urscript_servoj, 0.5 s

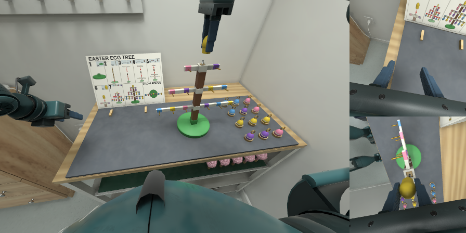R joints 127 26 -101 68 119 -108 -47, 499 -168 1245, 0 0 -100, 100 0 0, 30. L joints 71 78 -66 122 65 -71 45, 478 339 1026, 57 0 -82, -1 -100 0, 56. Torso joints 408. Base. Camera 110 -12 1339, 71 -10 -70, -14 -99 0
servoj([2.2163, 0.4564, -1.7606, 1.1853, 2.0737, -1.8855, -0.8196]) # right
rq_move(185) # right
servoj([1.2332, 1.3636, -1.1492, 2.1325, 1.1424, -1.2466, 0.7923]) # left
rq_move(125) # left
set_torso([0.408])
set_base([0.000, 0.000, 0.0000])

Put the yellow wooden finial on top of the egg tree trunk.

servoj([2.1996, 0.4496, -1.7698, 1.1953, 2.0632, -1.8543, -0.8333]) # right
rq_move(255) # right
servoj([1.2335, 1.3638, -1.1489, 2.1320, 1.1433, -1.2463, 0.7915]) # left
set_base([0.000, 0.000, -0.0002])
